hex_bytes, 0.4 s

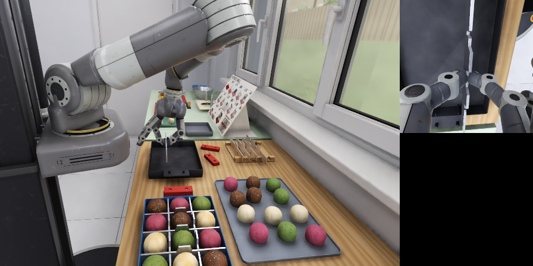R -110 373 838, -12 99 -7, -98 -12 -14, 0, tips 0 -10 175, 30 99 175, 0 10 178, -30 99 175. Base. Camera 462, 2 37 93, 100 -5 0

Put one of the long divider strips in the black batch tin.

8257D787A7BB839803FFF800800800800800800800800800800800800800800800
